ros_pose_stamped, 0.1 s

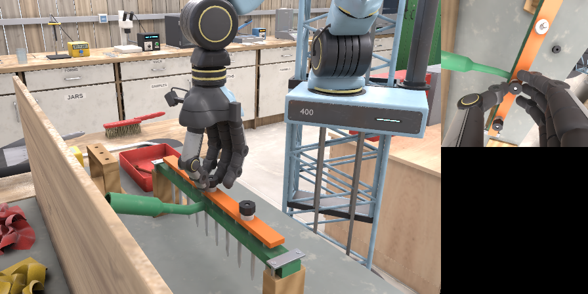R 599 -147 176, 0 0 -100, -96 27 0, 22, tips 0 -22 176, 30 13 176, 0 24 178, -30 14 176. Camera 1210 144 495, -85 -38 -36, -40 92 -1
pose: {position: {x: 0.5994, y: -0.1470, z: 0.1759}, orientation: {x: -0.604, y: 0.797, z: -0.002, w: 0.000}}
gripper: {position: 0.0222}
thumb: {thumb_x: 0.0000, thumb_y: -0.0217, thumb_z: 0.1756}
index: {index_x: 0.0303, index_y: 0.0131, index_z: 0.1760}
middle: {middle_x: 0.0000, middle_y: 0.0238, middle_z: 0.1785}
ring: {ring_x: -0.0303, ring_y: 0.0145, ring_z: 0.1761}

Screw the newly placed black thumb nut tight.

pose: {position: {x: 0.5988, y: -0.1453, z: 0.1758}, orientation: {x: -0.622, y: 0.783, z: 0.002, w: 0.001}}
gripper: {position: 0.0233}
thumb: {thumb_x: 0.0000, thumb_y: -0.0226, thumb_z: 0.1756}
index: {index_x: 0.0303, index_y: 0.0130, index_z: 0.1761}
middle: {middle_x: 0.0000, middle_y: 0.0247, middle_z: 0.1785}
ring: {ring_x: -0.0303, ring_y: 0.0148, ring_z: 0.1762}
